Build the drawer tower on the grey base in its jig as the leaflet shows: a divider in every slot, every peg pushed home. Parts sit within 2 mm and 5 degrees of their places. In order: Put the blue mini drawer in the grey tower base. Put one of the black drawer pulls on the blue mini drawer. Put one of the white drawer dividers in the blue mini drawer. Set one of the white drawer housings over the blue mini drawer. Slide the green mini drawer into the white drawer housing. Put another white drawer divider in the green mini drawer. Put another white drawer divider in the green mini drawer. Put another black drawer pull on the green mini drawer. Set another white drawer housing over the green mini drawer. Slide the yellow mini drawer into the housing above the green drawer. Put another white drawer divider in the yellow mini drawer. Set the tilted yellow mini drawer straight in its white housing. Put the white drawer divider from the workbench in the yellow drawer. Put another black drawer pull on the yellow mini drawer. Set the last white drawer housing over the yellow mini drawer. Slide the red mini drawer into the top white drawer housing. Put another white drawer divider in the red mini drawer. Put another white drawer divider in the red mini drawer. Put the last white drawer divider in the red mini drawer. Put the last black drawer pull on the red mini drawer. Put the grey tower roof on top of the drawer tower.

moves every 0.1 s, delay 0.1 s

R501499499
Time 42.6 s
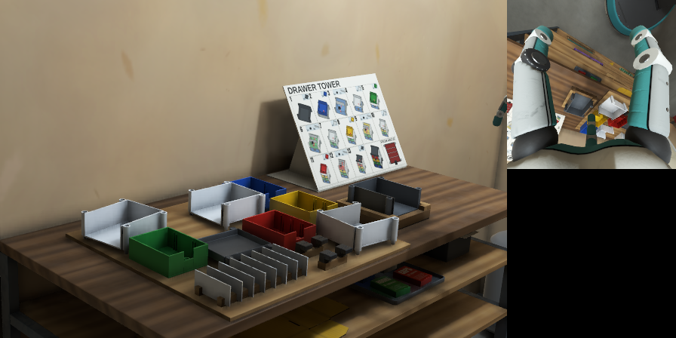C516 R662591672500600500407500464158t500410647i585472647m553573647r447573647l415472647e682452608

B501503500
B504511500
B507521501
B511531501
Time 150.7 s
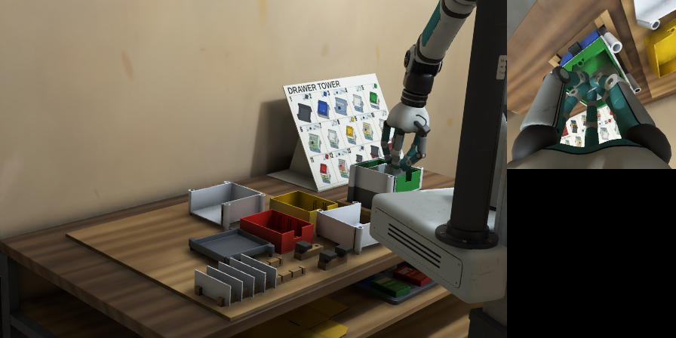C516 R594626707489599510429485569015t500480646i509496646m507511649r493511649l490496647e609506617

R501505499
R501505499
R501504499
R500504499
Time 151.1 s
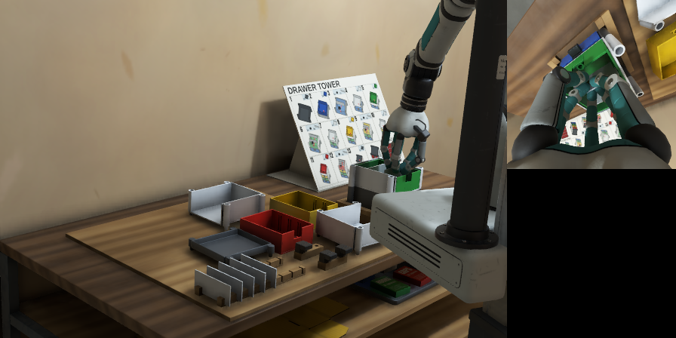C516 R594629707489599510430485569015t500480646i509496646m507511649r493511649l490496647e609507619

R500505500
R500505500
R501504499
R501503499
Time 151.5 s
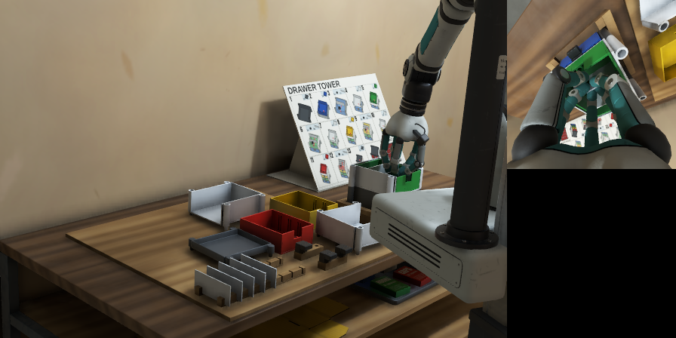C516 R594631707489599510430485569015t500480646i509496646m507511649r493511649l490496647e609508620

R501501499
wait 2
Ri502500500m498497498r502496498l499500500
Ri501500500m500499500r500499500
Rm500501500r500501500
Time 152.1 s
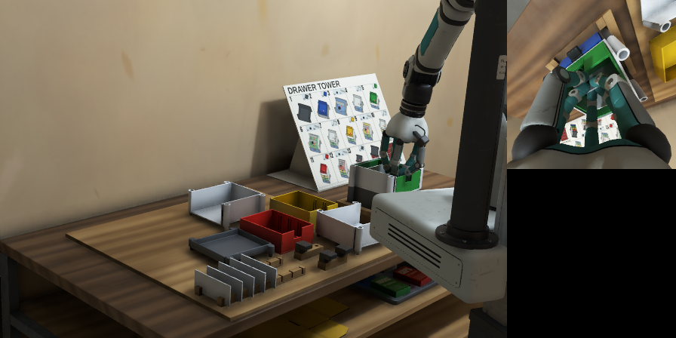C516 R594632707489599510430485569015t500480646i510496646m507511649r493511649l490496647e609508620

Rt500499500m500501500r499501500
Rt500498500i501500500m501501500l499500500
Ri502500500r499501500l498500500
Rt500494500i505499500m503503499r497503499l495499500
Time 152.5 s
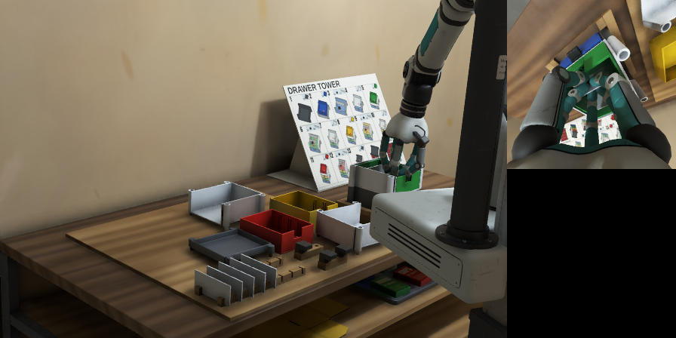C516 R594632707489599510430485569017t500479646i510496646m508513649r493513649l490496647e609508620

Rt500490500i512497500m505506498r494506498l488497500
Rt500485501i516496501m508510498r492510498l481495500
Rt500484502i516496501r493509499l481496500
Rt500486502i513498500r496505499
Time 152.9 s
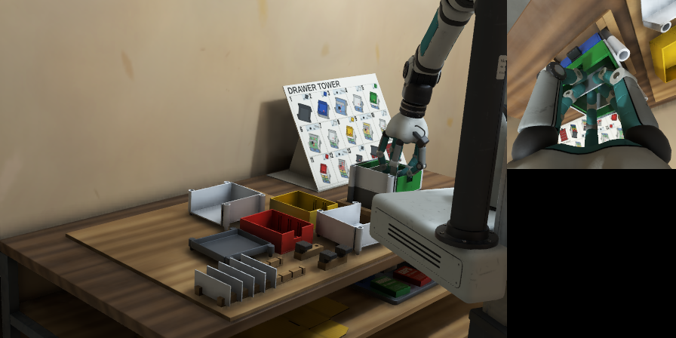C516 R594632707489599510429485569030t500473644i520492646m512517647r488517647l480492646e609508620

Rt500490502i504500501m501502500l493499501
Rt500500502i502500502l499500502
Rt500507501i500500502l500500502
Rt500502500i497501499m497496498r503496499l502500500
